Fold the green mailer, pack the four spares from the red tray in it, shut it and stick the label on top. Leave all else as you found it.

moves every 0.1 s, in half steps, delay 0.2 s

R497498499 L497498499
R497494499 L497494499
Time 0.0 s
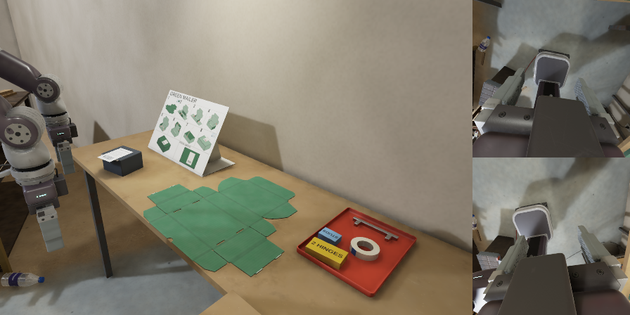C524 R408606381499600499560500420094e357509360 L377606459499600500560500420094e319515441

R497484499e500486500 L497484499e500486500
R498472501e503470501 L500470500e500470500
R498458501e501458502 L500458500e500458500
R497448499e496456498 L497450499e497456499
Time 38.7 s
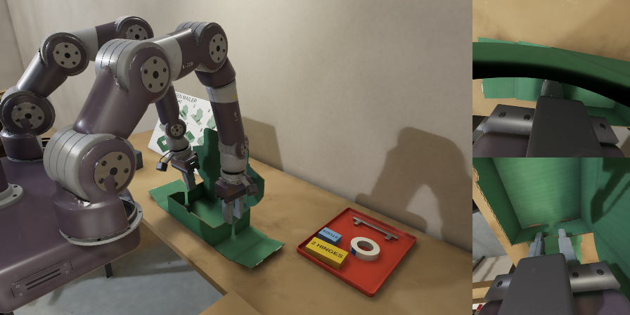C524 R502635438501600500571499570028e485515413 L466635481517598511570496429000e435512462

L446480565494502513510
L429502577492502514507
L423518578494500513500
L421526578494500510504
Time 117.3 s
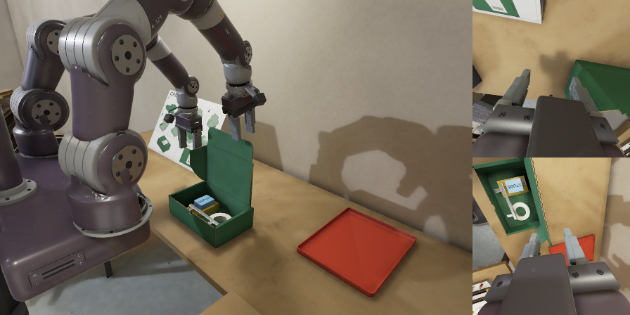C524 R509580461511598519570479568046e471490399 L462612507500600500569500428075e424509471

R494540494502500499485
R491526489510500494500
R487514487521498488488e480498470 Le501500502
R486506485538496475500
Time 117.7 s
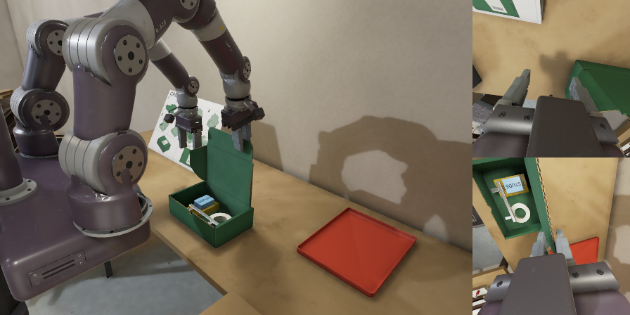C524 R508589460512597521570477568020e472492400 L462612507500600499569500428075e424509471

R486506485555494463497
R488510484566490454500e476504460
R490514487568488450500e501524502
R493516488566490447500
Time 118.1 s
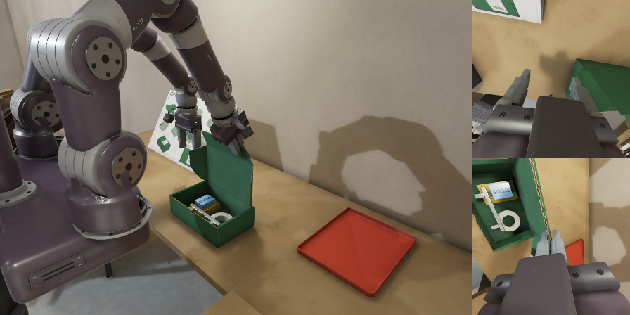C524 R505591458531578554557439556007e465491390 L461612507500600499569500428075e425508471

R492520491565488445500
R493526492563490442500
R495530491562494440507
R498530492558498445500
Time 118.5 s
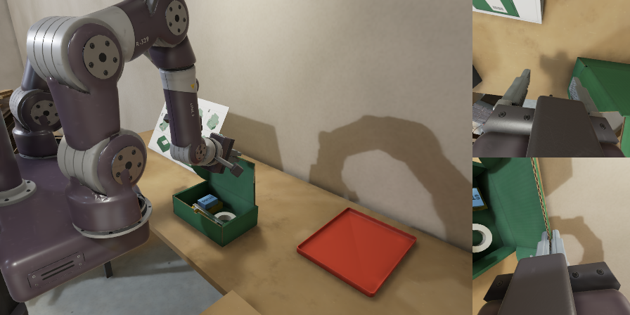C524 R504594457548529583521404521007e471510400 L461612507500600500569500428075e425508471

R498522492544500457500
R496504493512500488500e509536518 Le500502500
R494482494477500523511
R494466494451502550500
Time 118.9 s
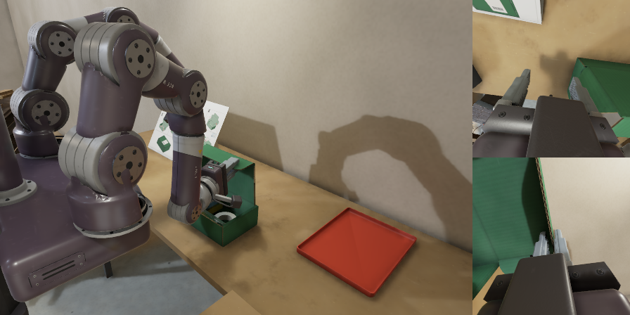C524 R503598456549491586494400493014e475536407 L462613507500600499569500428075e425508471

R488464488437504563512
R480450482434506565500
R475434478436508561508
R495450456453526561500
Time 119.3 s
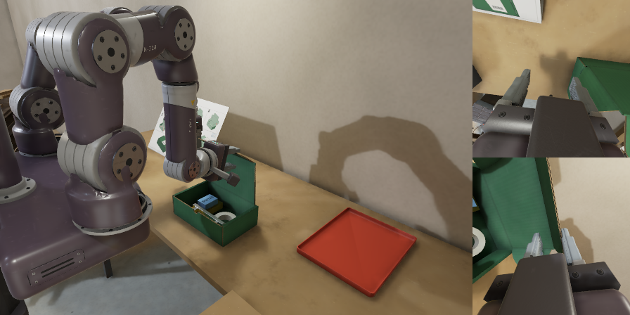C524 R501590454544544578533411531038e467498394 L461612507500600499569500428075e425508471

R524484435470552562508
R545514424480570561500 L499498498
R549520426485574560507
R544520441488566554500
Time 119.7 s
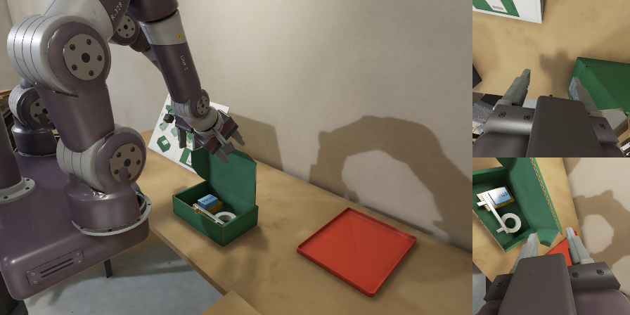C524 R504586442537578551576443532054e462483381 L461612507500600499569500428075e425508471

R538518459490556541500 L496498498
R537520469491550531500
R539522472489550528504
R552530478483562531500
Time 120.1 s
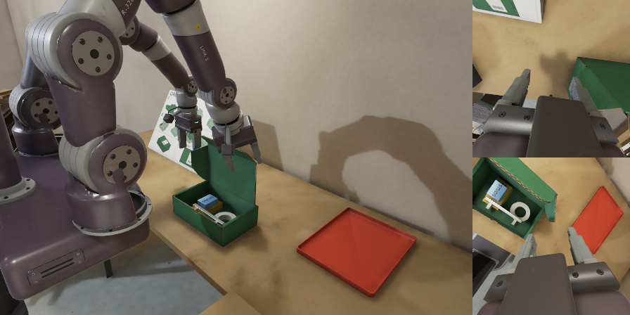C524 R511590432526592531596473498061e469481385 L461612507500600500569500428075e424508471

R565540484481576535505 L497498495
R573548494480584537500
R570554505482580536505
R548570518488556526500 L499498498
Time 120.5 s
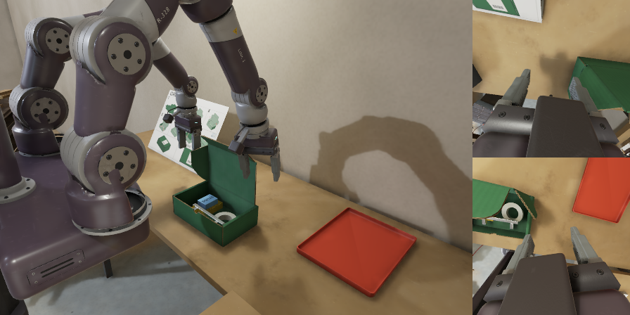C524 R524598429512599508587493451070e484489394 L461612506500600500569500428075e424508470

R524578525494532513500
R506552518 L496496498502500499500
R500518507502504499500
R497500502 L496498498
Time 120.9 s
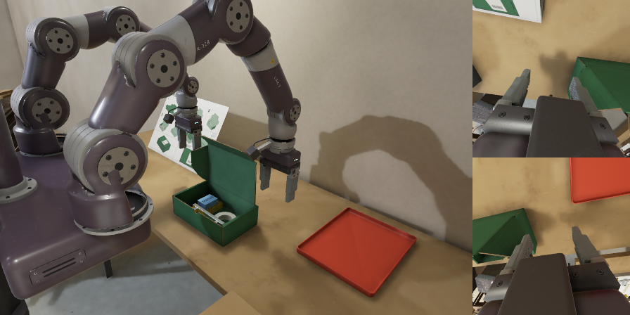C524 R532611433499600499570500428075e496502403 L461612507500600500569500428075e424508470

hold
R502498503500498500500
R518498515500494500500 L504500500500494500500
R528498528500490500500 L509498499500490500500
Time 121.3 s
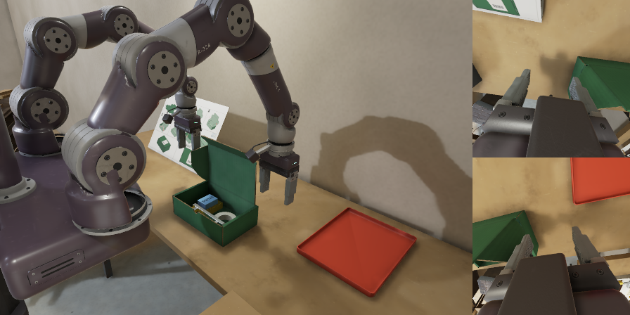C524 R532611434500600500570500428075e496503404 L461612506500600500569500428075e424508470

R512498528502492499500 L513498490
R485500521502496499513 L515498479500498500513
R471498517 L518498471
R469496518500500500514 L519498470500500500506
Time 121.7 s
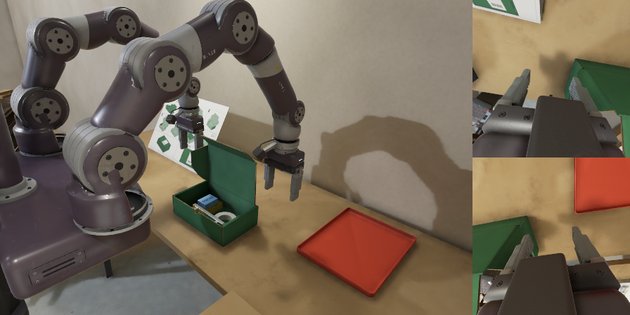C524 R534612439500600500573500432079e497505406 L464612505500600500573500431088e425508469

R475498517 L518498475
R480500514 L515498482
hold
hold
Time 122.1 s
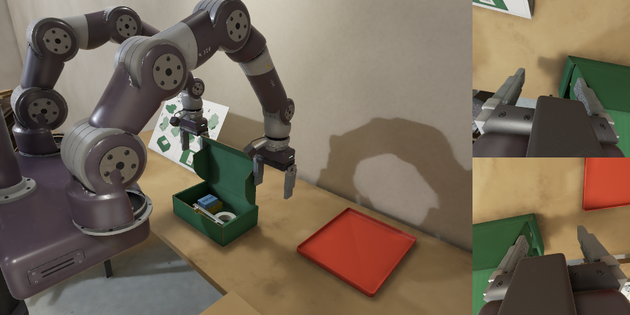C524 R529611442500600500573500432093e495505408 L467612500500600500573501431093e428508467

R496498500 L502500496
hold
R495500499 L499500494
R485502490 L491502485500500500500
R473508479 L481508472
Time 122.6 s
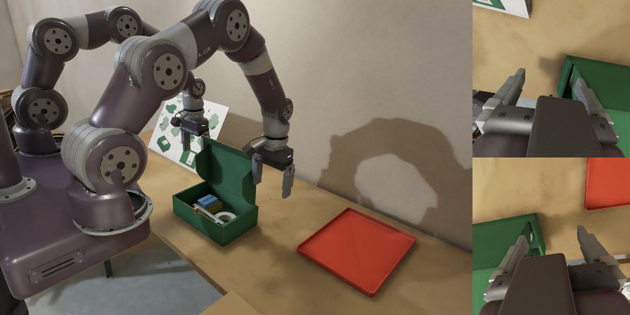C524 R529611442500600500573500432092e495505408 L468612500500600500573500431093e427508467

R461514465 L468516458
R454522458 L461522451
R453530456 L459530450
R454534458 L461536454
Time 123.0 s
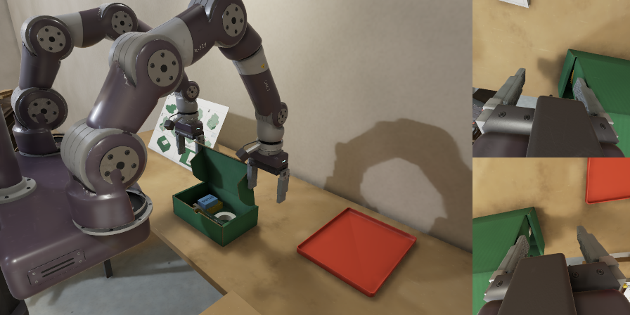C524 R523614436500600501573501432091e493502406 L462615493501600500573499431092e425505464

R460538464 L466538459
R464538468 L471538464
R467538473 L476538468
R472538477 L479538473
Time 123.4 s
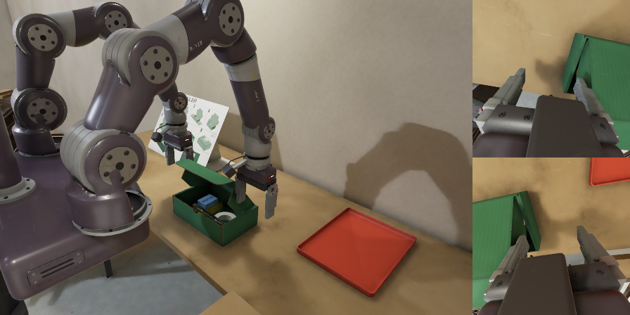C524 R516621428500600501573501432092e492503405 L454622485501600500573499432092e423506462

R477538481 L484538477
R479534485 L488534479
R486522492 L492522486
hold
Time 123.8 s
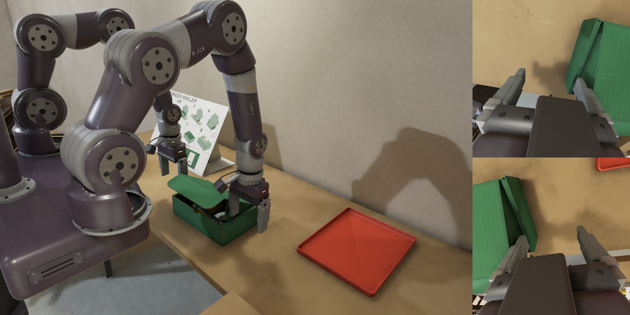C524 R512629424500600501573501431091e494507407 L451630481501600500573500432092e425510462

R493502500
hold
hold
R496496498497498499497 L502500499
R506484494497492499500 L508502509
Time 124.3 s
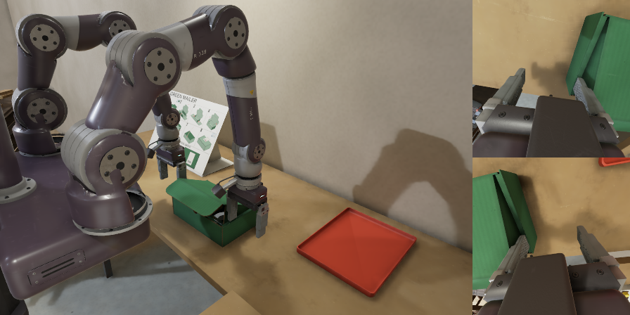C524 R511630424500600501573501432092e494508407 L450631481500600500573500431092e425511462

R516464492500484500484 L512504521500500500500
R516430500500466500500 L510510517
R507404512500450500490 L504514507
R486404520499434498500 L498514501
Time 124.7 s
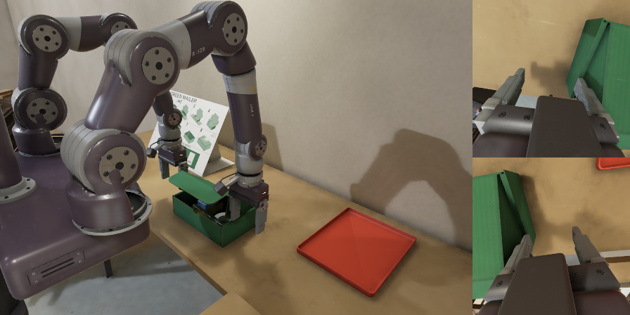C524 R513625423500600500578500438073e492502403 L452632484500600500573500431094e426513464

R468418521499422498496 L496514498
R456432528499414498500
R448444538502414499504
R437458551504418495500 L496512500
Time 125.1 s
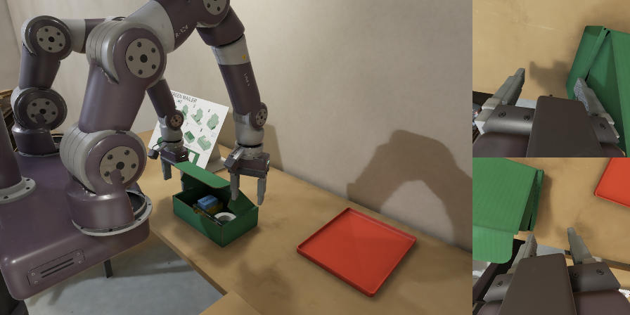C524 R510606427501600501599499483059e482491399 L453633484502600499573498431094e427514465

R428472566508426493512
R422484579512434493500
R419492590514438492509
R416496597515438491500
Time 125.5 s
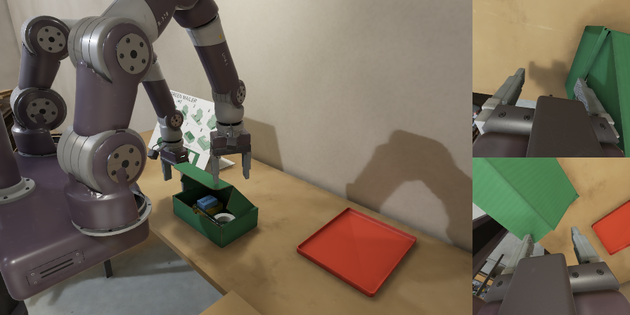C524 R497599439504600505592494538071e471487400 L453634484502600498572497431094e427514465

R419498590514444492500
R448500557511464496500
R479500524
hold
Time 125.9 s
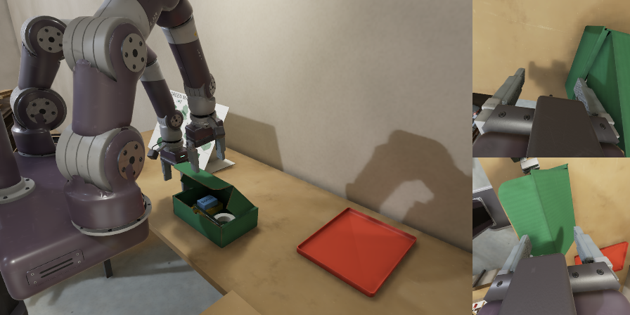C524 R480598457506598516569484571080e464489406 L453634484502600498572497431094e427514465

R500498500
hold
hold
hold
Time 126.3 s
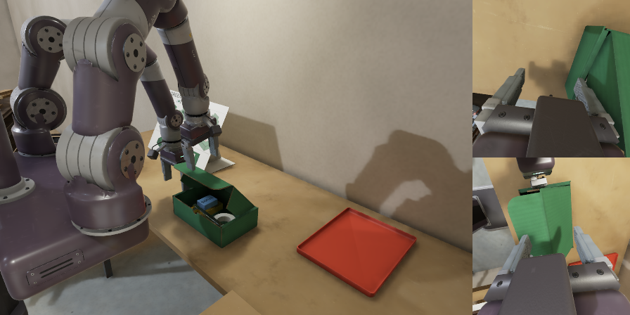C524 R479598458505598518567483572080e463489406 L453634484502600498572497431094e427514465

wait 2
R498528492500502500503
R492556484498504501504
R491570485
R494568490500502500503
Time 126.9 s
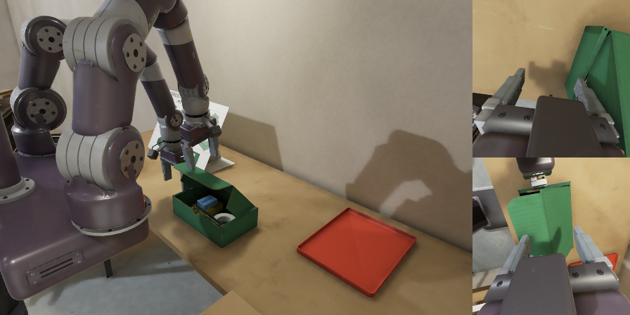C524 R479602457505598518568483572084e464491408 L453634484503600498572497431094e427514465

R502562499
R509554507502500499490
R513542511
R514530512502498499478
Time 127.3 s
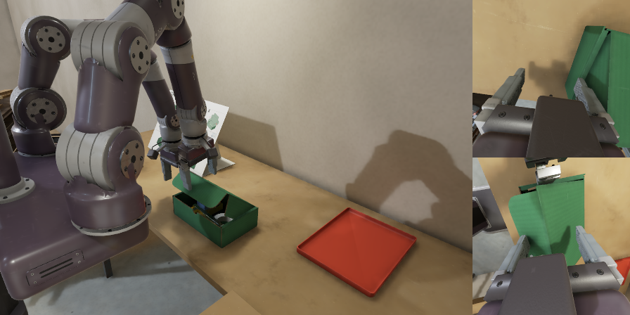C524 R478616456505598517569484571088e466499416 L453634484503600498572497431094e427514465

R511522510
R509518507502500499505
R505522504
R503526501501500497507
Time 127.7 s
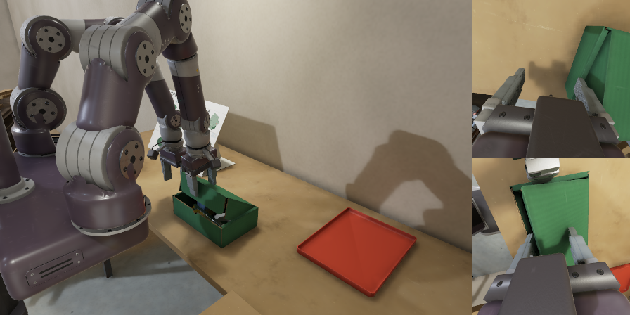C524 R480622458505598518568484571062e468504419 L453634484503600498573497431094e427514465

R499526498
R494524494500500500515
R485518483495500503500
R478506476493500504504
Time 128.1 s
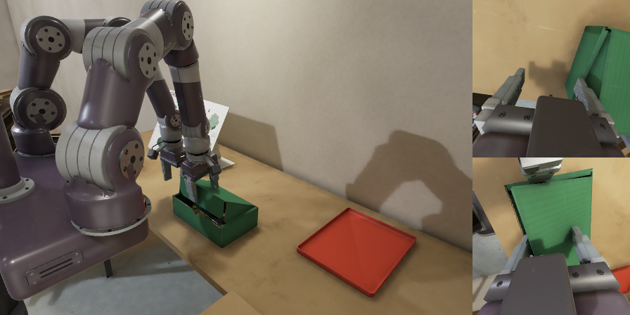C524 R480626458506598518568482571088e468507422 L453634484503600498573497431094e427514465

R473508470491500505500
R469514467489500504500
R471516471487500505500
R473518474485500506500
